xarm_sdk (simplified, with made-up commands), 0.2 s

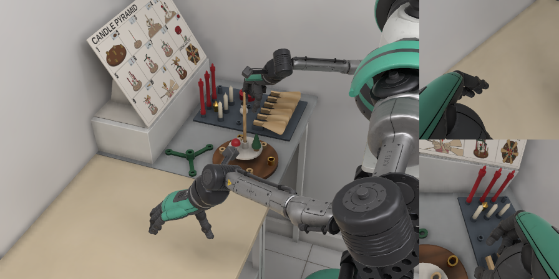R 438 -240 153, 12 12 -99, 71 -70 0, 21, tips 15 21 124, 15 72 125, 6 43 74, -10 39 65, -22 39 59. L 406 358 227, -1 0 -100, -100 0 1, 96, tips 15 12 123, 21 -106 124, 4 -106 125, -13 -107 122, -28 -104 102. Base. Camera 45 1028 1075, 31 -72 -62, -93 -35 -6
right.set_servo_cartesian([437.5, -240.0, 152.7, 179.9, -9.6, 45.4])
right.set_gripper_position(190)
right.move_thumb(15.2, 21.3, 124.1)
right.move_index(15.3, 72.3, 125.1)
right.move_middle(6.4, 43.2, 73.7)
right.move_ring(-9.9, 39.2, 64.6)
right.move_little(-21.5, 39.4, 59.0)
left.set_servo_cartesian([405.8, 358.3, 226.8, 179.7, -0.3, -90.0])
left.set_gripper_position(850)
left.move_thumb(15.0, 12.0, 123.1)
left.move_index(21.1, -105.6, 124.2)
left.move_middle(4.0, -106.2, 125.3)
left.move_ring(-12.5, -106.9, 121.5)
left.move_little(-28.1, -104.4, 102.2)
base.move(0.0, 0.0, 0.0)

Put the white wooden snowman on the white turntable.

right.set_servo_cartesian([464.6, -294.0, 139.3, 179.5, -5.6, 50.5])
right.set_gripper_position(192)
right.move_thumb(15.3, 21.6, 124.2)
right.move_index(15.2, 72.5, 125.1)
right.move_middle(6.4, 43.9, 73.3)
right.move_ring(-9.9, 40.3, 65.2)
right.move_little(-20.8, 39.5, 59.3)
left.set_servo_cartesian([405.7, 358.4, 226.7, 179.6, -0.3, -90.0])
